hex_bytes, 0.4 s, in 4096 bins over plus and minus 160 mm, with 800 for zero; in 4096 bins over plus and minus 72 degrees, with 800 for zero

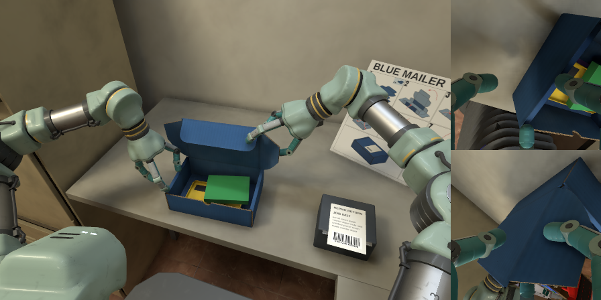R 73 439 557, -70 68 20, -10 17 -98, 60, tips 0 -32 146, 33 11 145, -40 25 146. L -190 537 534, 26 96 -6, 71 -14 69, 70, tips 0 43 146, 37 -21 146, -39 -21 145. Base. Camera 615, -3 64 77, 100 5 0

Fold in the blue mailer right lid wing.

77384D7A37FC73987B9A68007B280B84882981F8297E1802800800800800800800837800800800800800800800800800800800800
